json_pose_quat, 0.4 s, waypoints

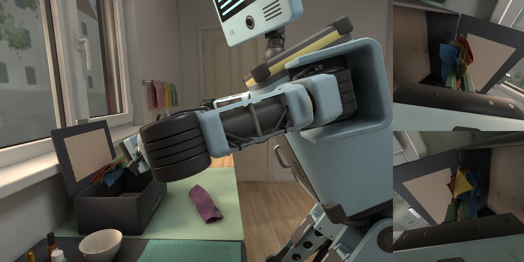R 634 -66 186, 89 24 -39, -40 -1 -91, 7. L 628 74 189, 88 -24 -40, 42 0 91, 11. Base. Camera 266 774 389, 13 -98 -14, -99 -12 -5
{"right": {"position": [0.634, -0.066, 0.186], "rotation": [0.452, -0.637, 0.539, -0.313], "gripper": 0.007}, "left": {"position": [0.628, 0.074, 0.189], "rotation": [0.450, 0.638, 0.543, 0.308], "gripper": 0.011}, "base": [0.000, 0.000, 0.000]}

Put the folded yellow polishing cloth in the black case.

{"right": {"position": [0.658, -0.066, 0.149], "rotation": [0.407, -0.661, 0.574, -0.261], "gripper": 0.006}, "left": {"position": [0.653, 0.074, 0.153], "rotation": [0.409, 0.659, 0.576, 0.257], "gripper": 0.005}}
